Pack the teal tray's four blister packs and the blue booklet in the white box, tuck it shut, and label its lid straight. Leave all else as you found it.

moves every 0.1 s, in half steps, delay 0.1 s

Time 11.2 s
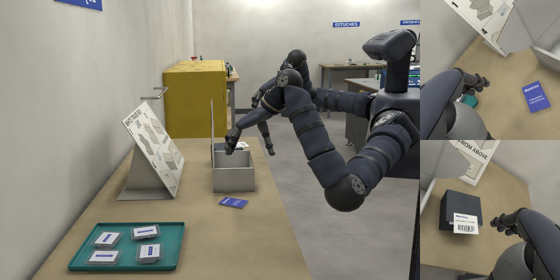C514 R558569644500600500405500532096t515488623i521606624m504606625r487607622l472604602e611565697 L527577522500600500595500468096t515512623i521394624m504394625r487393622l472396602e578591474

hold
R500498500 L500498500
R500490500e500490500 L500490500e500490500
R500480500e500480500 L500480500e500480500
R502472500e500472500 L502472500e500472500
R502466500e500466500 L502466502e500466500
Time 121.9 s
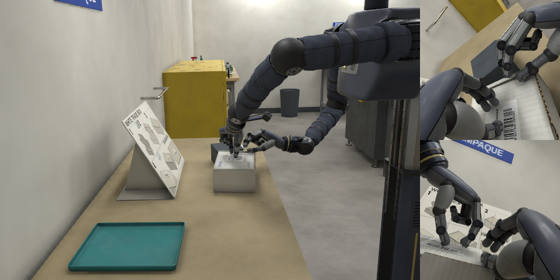C514 R535601611413544477451415522007t515542623i521564626m504564625r490543556l479541551e637574674 L520600597497598519514519403017t516468624i524436625m507436625r490460566l479461559e549512505

Rt497486503 L478504469t499504501
L475502485t499505501
L481502515
Rt498489502 L490504539t498505501
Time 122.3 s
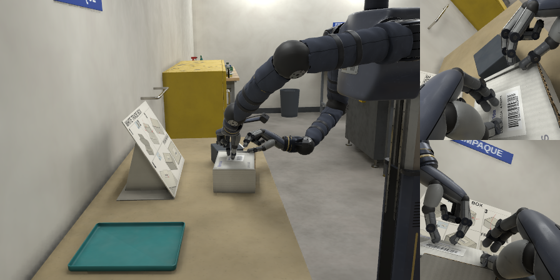C514 R535600611413544477451415522009t514541624i521564626m504564625r490543556l479541551e637574674 L516600593497598519514519403018t516469624i524436625m507436625r490460566l479461559e550514504

Rt498490502 L498504552
Rt499491502 L510506548
Rt499492501 L526508533
Rt499493501 L537508514t501499500
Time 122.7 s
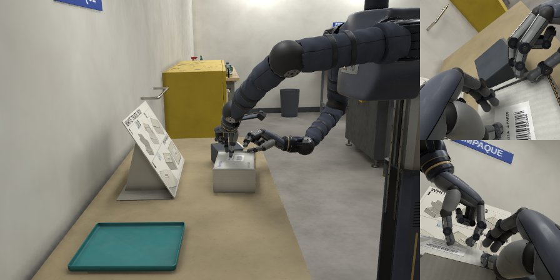C514 R535601611413544477451416522007t514542624i521564626m504564625r490543556l479541551e637574674 L517600603497598518514519403022t513473625i524436625m507436625r490460566l479461559e548512512

Rt498494501 L544508498
Rt498492502 L537508478
Rt497490502 L518506461t503501501
Rt497489503 L502504450
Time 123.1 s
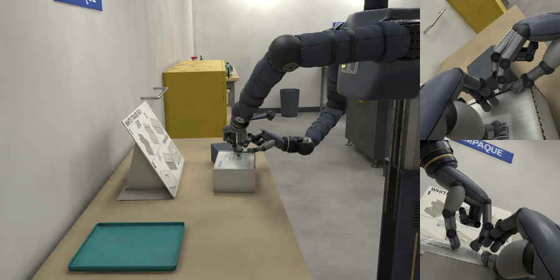C514 R535601611413544477451416522005t515544623i521564626m504564625r490543556l479541551e637574674 L525600601497598519514519403018t514469624i524436625m507436625r490460566l479461559e549509508

Rt497488503 L493504444t502503501
Rt496486503 L494504454t501504501
L497504478t500504501
Lt499505501
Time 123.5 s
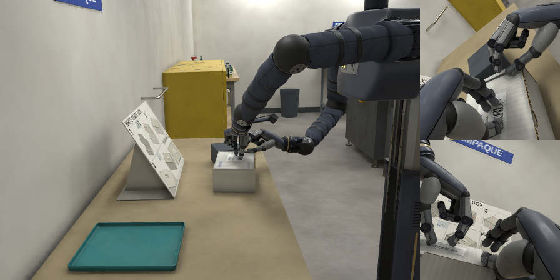C514 R535601611413544477451415522007t514543623i521564626m504564625r490543556l479541551e637574674 L524600591497598519514519403017t517468624i524436625m507436625r490460566l479461559e550510500

Rt497486503
Lt498505501
R500500500t501482501i503503500m502503500r500498507l500498506 L498490496t498513500i500493500m500493500
R500478500t502471500i503511500m502511500 L496460492t498524499i500485500m500485500
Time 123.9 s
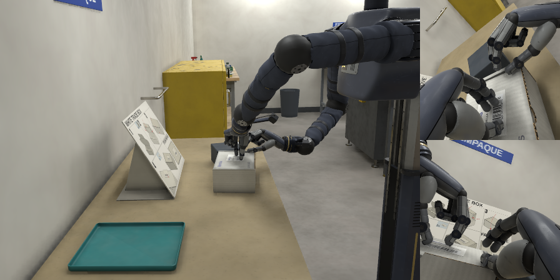C514 R535600611413544477451416522009t514541624i521565626m504565625r490543556l479541551e637574674 L524600591497598519514519403020t516470625i524435625m507436625r490460566l479461559e550509499

R506456508t502461498i502519500m502519500 L489432482t499526499i500478500m500478500e507452476
R517442519t502455495i501524500m500524500l500500502 L482418463t500523499i500475500m500475500
R525436531t501462495i500525500m500525500r500500502l500500502e528468539 L477412445t501519499i500478500m500475499
R532436539t502481498i500522499m500522500 L473412439t501515499i500486500m500481500
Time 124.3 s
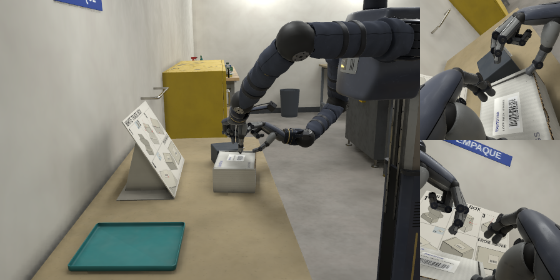C514 R537590614414545477451416522079t517494622i524589626m506588626r490541563l478539557e642569681 L521585585497598519514519403078t515501624i524407626m507408626r490460566l479461559e553497491

R534434542t500499501r500500502l500500502 L478430451i500493499
R532436545t498506502r500499501 L489466477i500495499
R524450537r500499501l501500501 L498494494
R511476520
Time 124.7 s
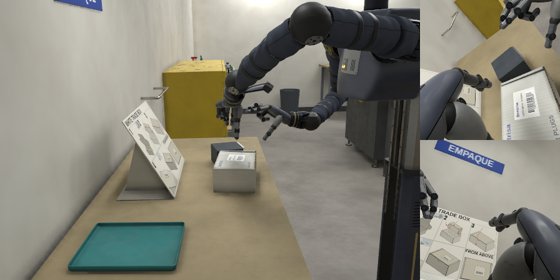C514 R544576623414545477451416521096t516487623i524605625m506606626r490541565l478539559e646557692 L517573576497598519514519403096t515512623i524396625m507394626r490460566l479461559e556493485

R502494504m500501500
hold
hold
hold
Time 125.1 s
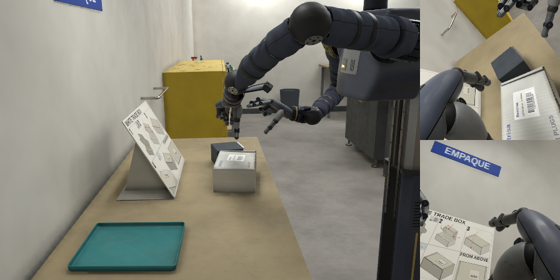C514 R545574624413545477451416522096t516488623i524605625m506606626r490540566l479539559e647556692 L517573576497598519514519403096t515512623i524394624m507394626r490460566l479461559e556493485

L500500502
R504502502 L500500504
L500502504
hold
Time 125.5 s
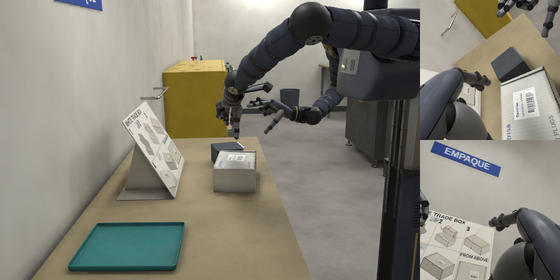C514 R546574625413544477451416522096t516488623i524605625m506606626r490540566l479539559e647556693 L517573577497598519514519403096t515512623i524394624m507394626r490460566l479461559e556493485

R502500500
hold
hold
hold
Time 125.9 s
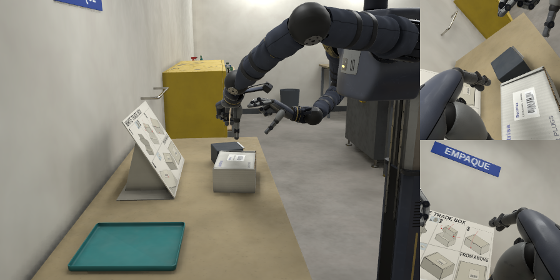C514 R546574625413544477451416522096t516488623i524605625m506606626r490540566l479539559e647556693 L517573577497598519514519403096t515512623i524394624m507394626r490460566l479461559e556493485

hold
hold
hold
hold
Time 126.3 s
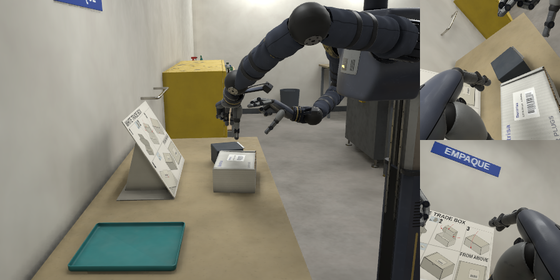C514 R546574625413544477451416522096t516488623i524605625m506606626r490540566l479539559e647556693 L517573577497598519514519403096t515512623i524394624m507394626r490460566l479461559e556493485

done
